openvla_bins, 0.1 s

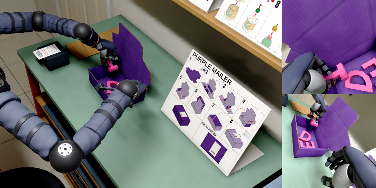R -36 26 1522, 4 62 78, 18 -77 61, 24, tips 15 28 125, 21 66 125, 4 66 125, -12 67 121, -28 69 109. L -143 -140 1752, 0 75 67, -81 40 -44, 1, tips 16 -35 124, 16 -58 125, 7 -45 63, -10 -43 56, -22 -42 51. Base. Camera 1182, -1 -75 -67

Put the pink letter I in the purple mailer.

128 128 128 128 128 128 62 128 128 128 128 128 128 128 128 128 128 128 128 128 128 128 134 137 123 128 119 120 0 128 128 128 128 128 128 128 128 128 128 128 128 128 128 128 128 128 128
